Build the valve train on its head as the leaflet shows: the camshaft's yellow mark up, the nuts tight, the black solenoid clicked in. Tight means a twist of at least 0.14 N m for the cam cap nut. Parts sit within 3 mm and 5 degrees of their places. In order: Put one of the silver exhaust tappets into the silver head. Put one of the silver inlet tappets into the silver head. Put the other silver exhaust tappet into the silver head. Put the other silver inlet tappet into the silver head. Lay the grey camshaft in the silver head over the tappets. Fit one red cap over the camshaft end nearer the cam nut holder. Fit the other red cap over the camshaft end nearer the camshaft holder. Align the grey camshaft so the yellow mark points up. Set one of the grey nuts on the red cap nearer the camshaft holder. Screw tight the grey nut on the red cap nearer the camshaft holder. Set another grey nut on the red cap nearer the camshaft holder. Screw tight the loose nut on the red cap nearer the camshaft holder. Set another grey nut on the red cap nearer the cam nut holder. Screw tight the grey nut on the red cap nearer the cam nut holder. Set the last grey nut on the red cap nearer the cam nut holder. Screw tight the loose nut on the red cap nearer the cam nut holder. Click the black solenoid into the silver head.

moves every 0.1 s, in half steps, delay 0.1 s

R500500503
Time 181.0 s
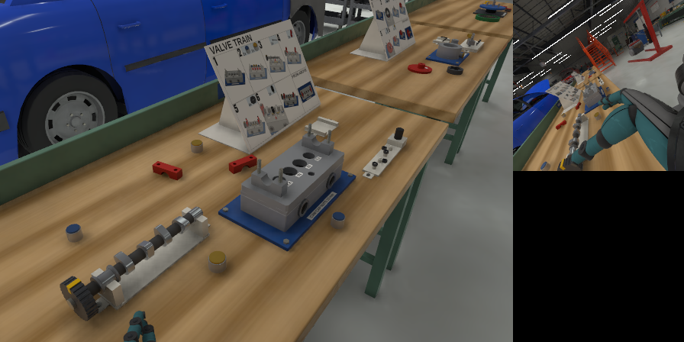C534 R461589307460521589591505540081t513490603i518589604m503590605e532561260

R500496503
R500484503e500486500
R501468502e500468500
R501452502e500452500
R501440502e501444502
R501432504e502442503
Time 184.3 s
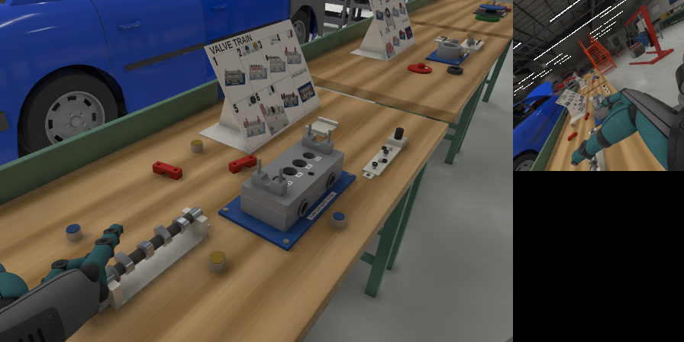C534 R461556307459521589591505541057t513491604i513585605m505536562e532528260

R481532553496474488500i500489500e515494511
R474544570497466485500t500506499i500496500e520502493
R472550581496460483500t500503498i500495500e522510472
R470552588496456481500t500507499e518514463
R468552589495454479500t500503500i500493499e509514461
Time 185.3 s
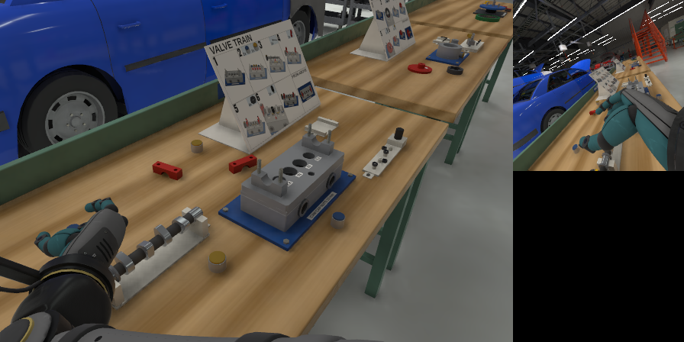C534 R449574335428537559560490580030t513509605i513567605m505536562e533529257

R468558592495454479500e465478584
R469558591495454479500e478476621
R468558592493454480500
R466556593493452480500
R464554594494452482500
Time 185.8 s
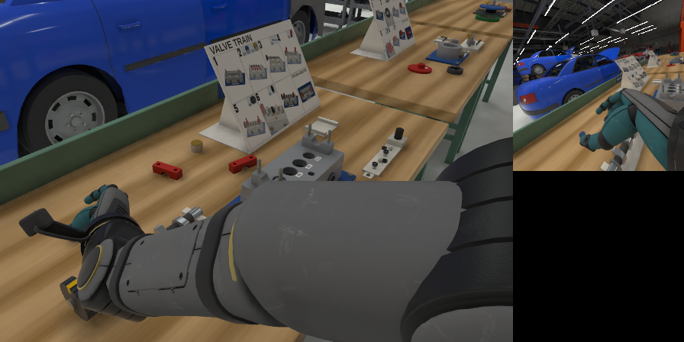C534 R442586352420550533530486594029t513511605i513568605m505536562e527525276

R464552594494454482500
R464552594497454482500
R463554596496454481500
R463554596496454481500
R464556597496454481500
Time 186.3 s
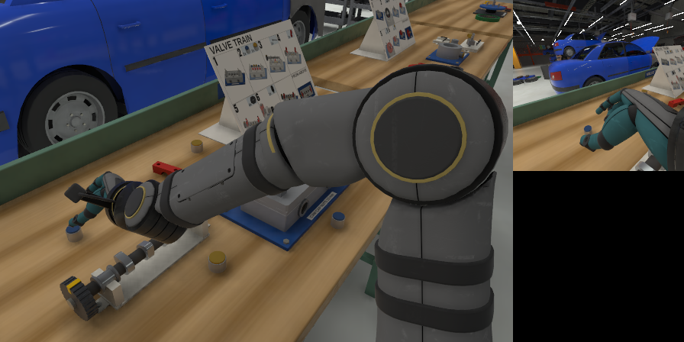C534 R434597369422562504496489599029t513511605i513568605m505536562e533531312

R464554594497454482500
R467552585497456482500
R472544574497460482500
R479534557498466484500e465560547
R485528540498472487500e475554540
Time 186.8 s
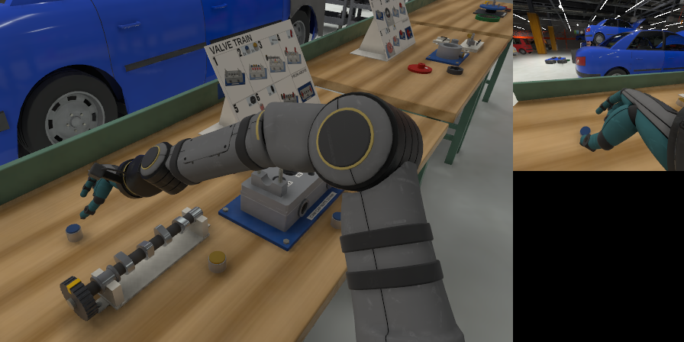C534 R427608386433572479464494593029t513511605i513568605m505536562e528545331

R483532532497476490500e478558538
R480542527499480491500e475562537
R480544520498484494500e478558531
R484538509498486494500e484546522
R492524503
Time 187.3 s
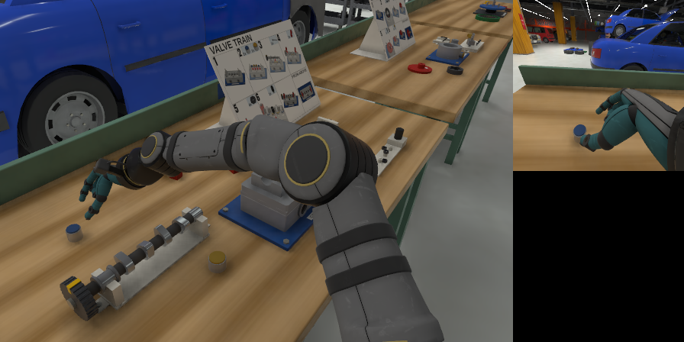C534 R423616392444576467448499586029t513511605i513568605m505536562e522557339

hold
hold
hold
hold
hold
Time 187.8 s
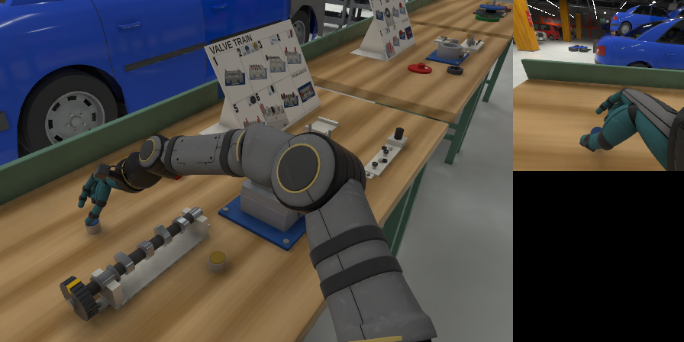C534 R423619392447577464445500584029t513511605i513568605m505536562e521561340

hold
R500498500502500499500
R502492499504498499500
R504482499508496501500
R509468499513494501500
R513454498518492502500
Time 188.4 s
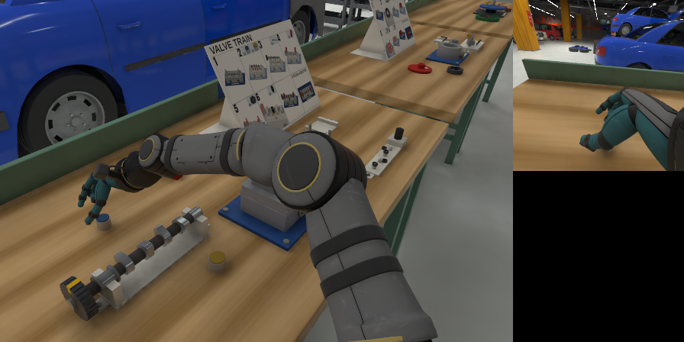C534 R423618392447577466444499583029t513511605i513568605m505536562e521560340

R518442494524488500500e520460480
R523432491533486498500e525448473
R529424489539484496500e529440465
R534418483545482495500e533436457
R541416478550480491500e535432446
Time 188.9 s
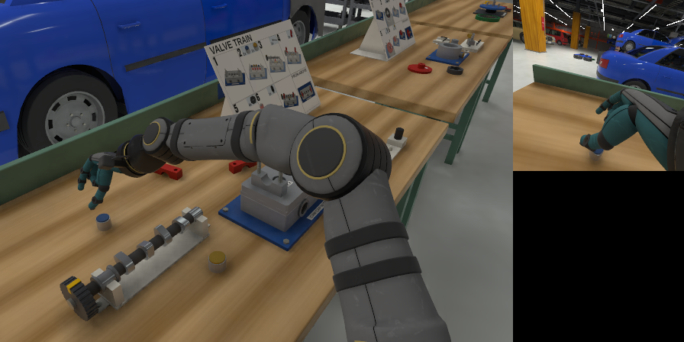C534 R426607391449583477438484577029t513511605i513568605m505536562e526552336

R546418472556480485500e535428436
R553422467561480479500e533426422
R558426464565480473500e531426409
R561428459565482471500e524428397
R561424454563486467500e518432384
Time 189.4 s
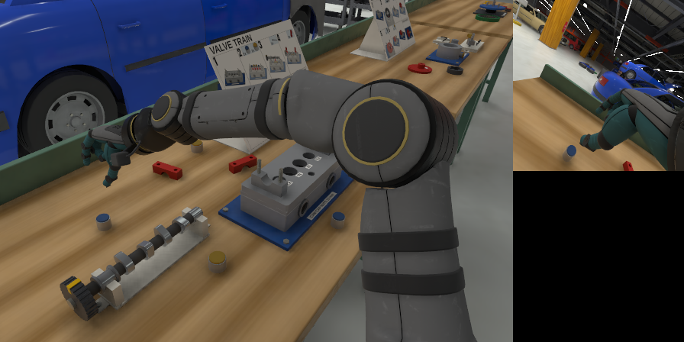C534 R436591387460591506426464556029t513511605i513568605m505536562e533537322

R553420450557492466500e508440374
R536420447547498469500e492454373
R518432446536504472500e474466381
R500454448525510473500e456480394
R487484455516514474500
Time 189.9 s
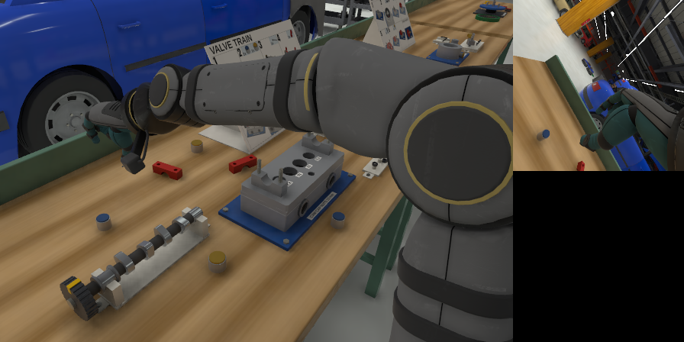C534 R447574378478589540415462538029t513511605i513568605m505536562e535526298

R478514466509518474500e426502428
R474536481503520476500e417510449
R469550498494520482500e410518471
R462556512487520489500e410524495
R457562523479520498500e416528516
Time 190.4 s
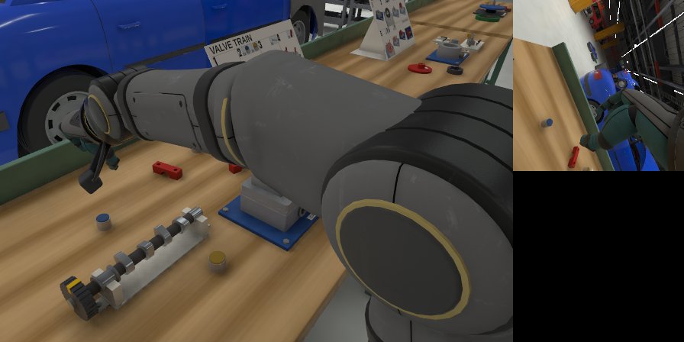C534 R443575372498588547415474545029t513511605i513568605m505536562e521526284

R454568528471518504500
R454578533465518510500
R457584536460516514500
R461590538457516519500
R466590539454516521500e466540583
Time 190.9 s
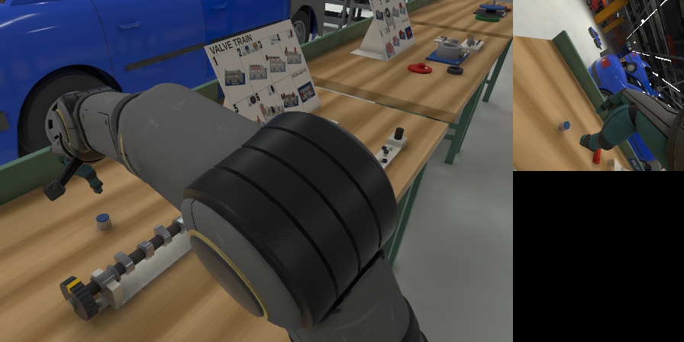C534 R434590376502596529422483560029t513511605i513568605m505536562e504532290

R471586538453516527500
R478578538452516529500
R482566540453516534500
R486552539454516535500e512538585
R490538541458516537500e521534581
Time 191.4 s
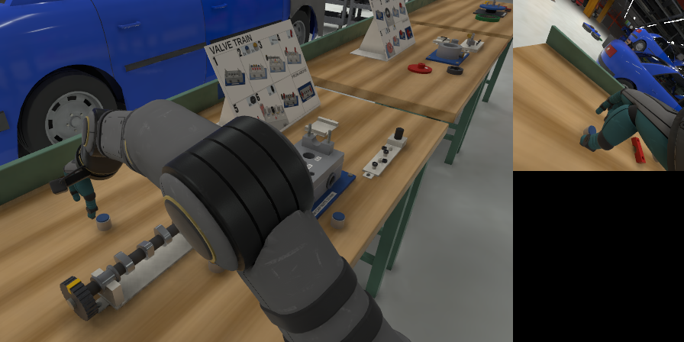C534 R428608382487599496432494573029t513511605i513568605m505536562e499541307

R496524542462516537500e526532575
R499514543467516536500e529530565
R503506542471516535500
R504498539474514533500
R506494535478512528500
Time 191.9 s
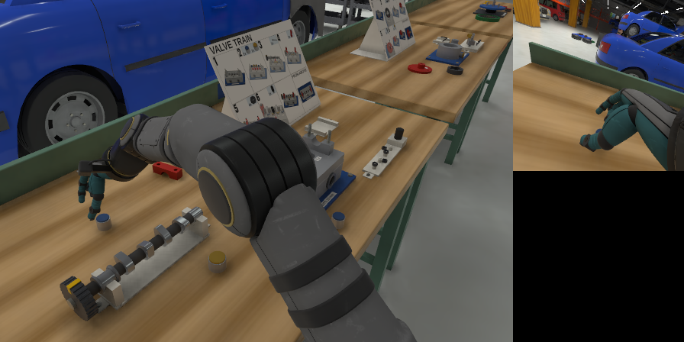C534 R426613390462589474441499581029t513511605i513568605m505536562e503548321

R507492530482510523500
R506492523488508518500
R504494517494506512500
hold
hold
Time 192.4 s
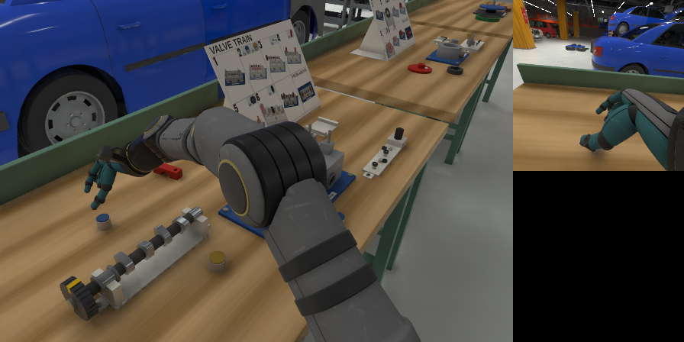C534 R426612395447578467447500585029t513511605i513568605m505536562e506551327

hold
R501508502498500501500
R501518502
R501536502
R502550499
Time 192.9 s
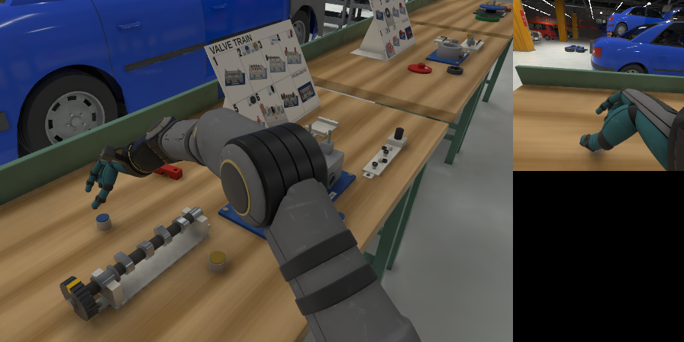C534 R426613396446577467448500585029t513511605i513568605m505536562e507552328

R502550499
R502538499
R500522500
R501510502
hold
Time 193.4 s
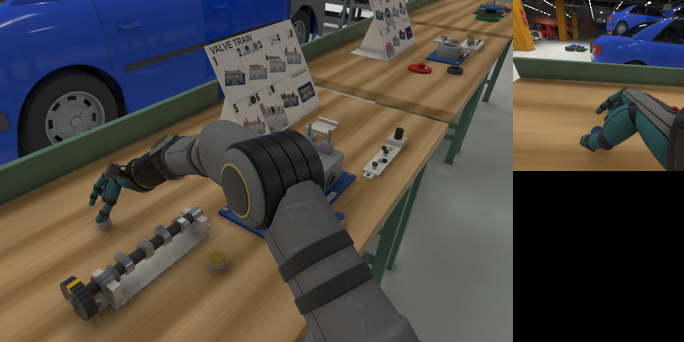C534 R426621396446577466448500585029t513511605i513568605m505536562e507555330

hold
hold
R506500505500502500500
R514500510500504500500
R526502519500506500500
R533502523500508500500
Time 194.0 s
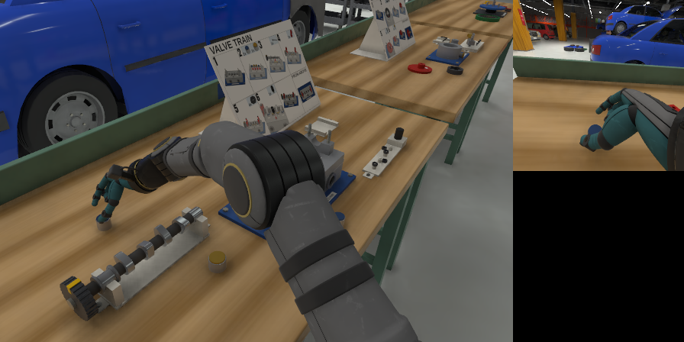C534 R427622397445577467449500586029t513511605i513568605m505536562e507555331

R533502523500508500500
R527502517
R517500510
hold
R502500503
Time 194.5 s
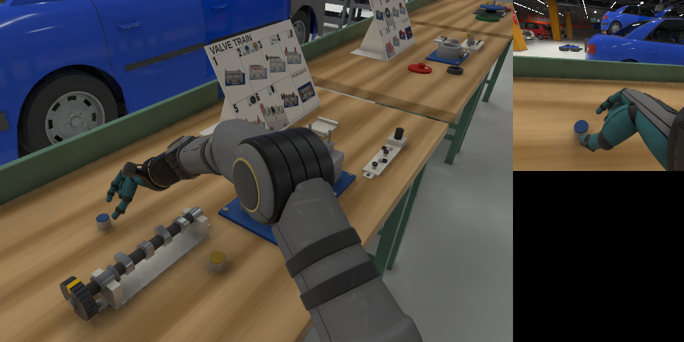C534 R433622401444577469452500588029t513511605i513568605m505536562e509554332

R501500502
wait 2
R496504498
R491510494
R482522488
R477530485500502500500
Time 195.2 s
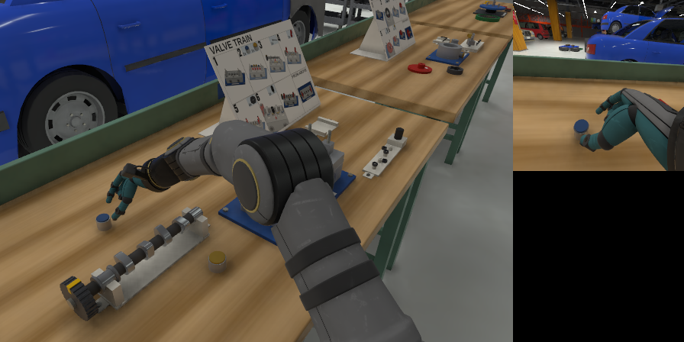C534 R432623400444577469452500588029t513511605i513568605m505536562e509555332

R476530487
R483524490
R489514495
hold
hold
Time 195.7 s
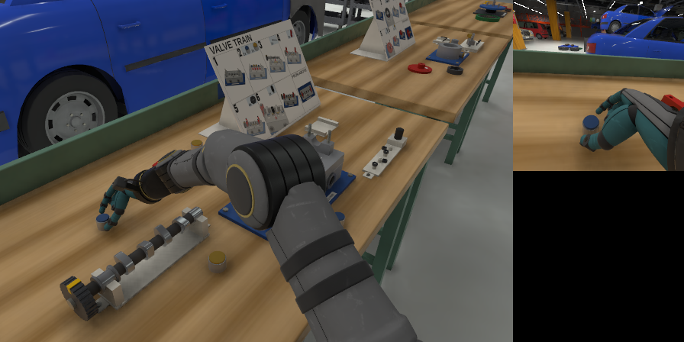C534 R428628398444577470453500588029t513511605i513568605m505536562e508557333

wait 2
Rt500505500i500494500
Rt500511500i500489500
Rt500512500i500488500
Rt500511500i500488500
Rt500501500i500498500
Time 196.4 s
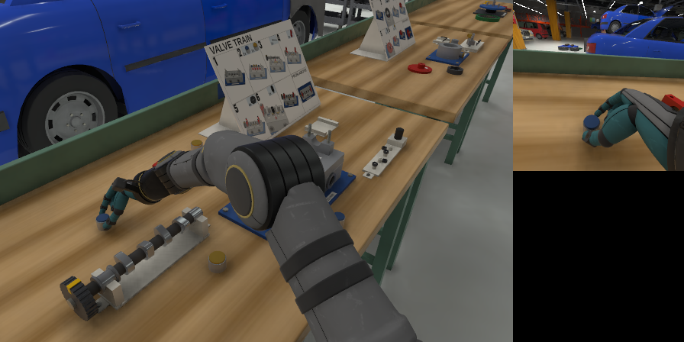C534 R428628398444577470453500588016t513519605i513559605m505536562e507557333

Rt501508497i501491497m500500499
Rt502516495i503484494m500500497
Rt502521493i503480493
R500492500m500500497
R500484500t502521493i502480493m500500497
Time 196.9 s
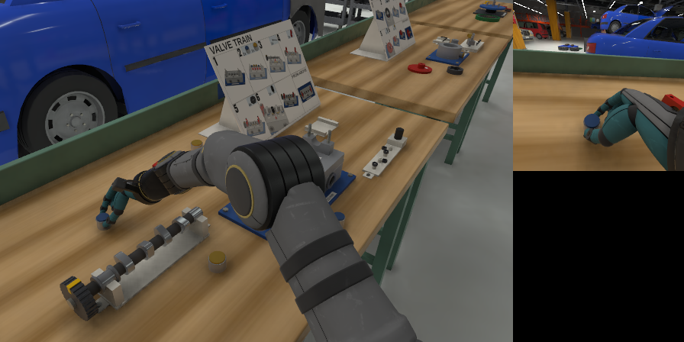C534 R428628398444577470453500588012t513521604i514556605m505536560e507557333

R506466501
R514444502m501500497
R532420507
R554402510500502500500
R572390515500504500500m500500498
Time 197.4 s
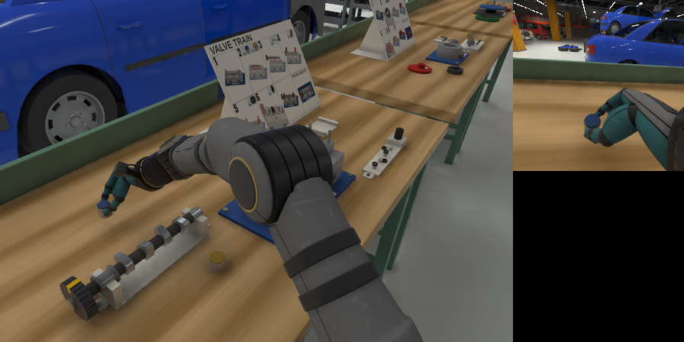C534 R431619399444577470453500588012t513522604i513556605m506536556e509553330

R583382517500506500500
R586380517
R589380518499504498500m500501499
R589382518499504498500
R593386517499506498500
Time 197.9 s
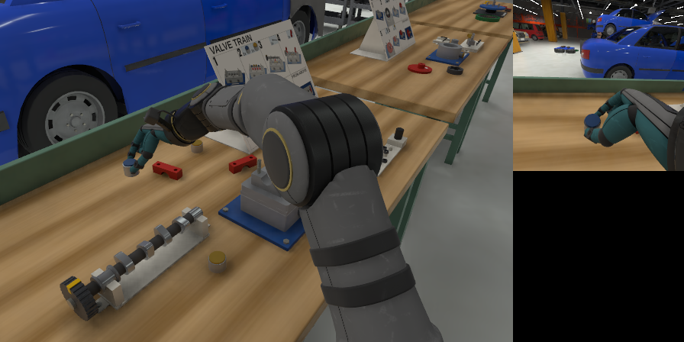C534 R448595402443577472456500590012t513522604i513556605m506537554e516542323

R601392521500506500500
R608402521500506500500
R619416525
R626432525500504500500
R623450525500504500500
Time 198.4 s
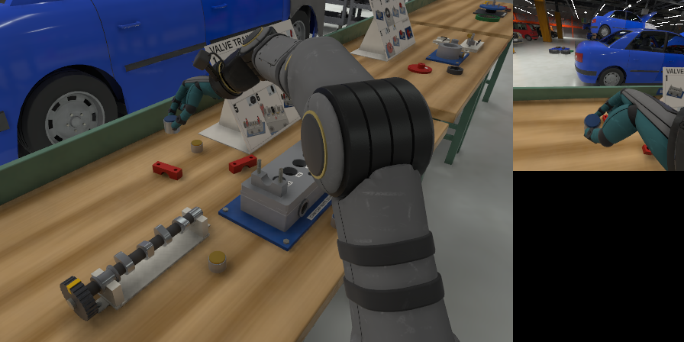C534 R469575407442577475460500592012t513522604i513556605m506537553e524536319

R614466522500504500500
R597480519500504500500
R578490516
R570498516
R578504516497502500500
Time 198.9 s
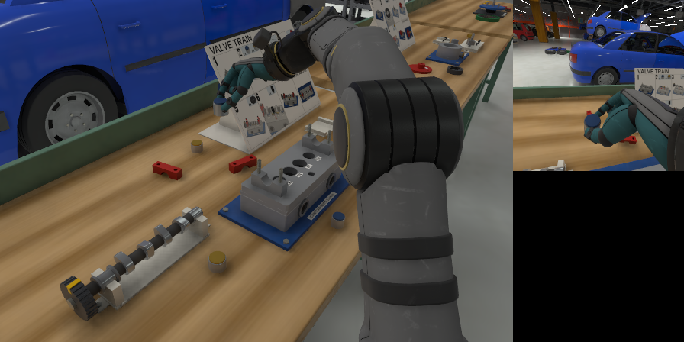C534 R490569411441577476462500593012t513522604i513556605m506537553e530536320

R594516519497504500500
R612530523500506500500
R615554523500506500500
R607580522500506500500
R589604518500506500500
